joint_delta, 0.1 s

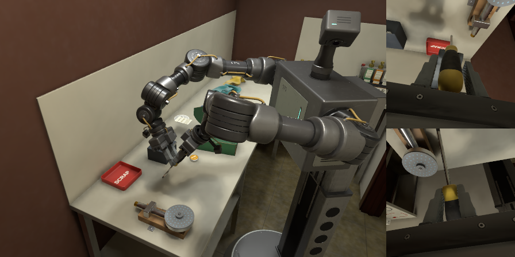R joints 100 0 -115 58 -67 53 4, 547 -4 239, -42 33 -84, -53 -85 -7, 23. L joints 108 9 -108 117 -63 -24 -18, 528 6 268, 51 -25 -83, 54 84 7, 44. Torso joints 799. Base. Camera 591 825 908, -11 -84 -53, -99 12 3

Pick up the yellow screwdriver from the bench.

R500501501501500500500477 L504494505474492556485500
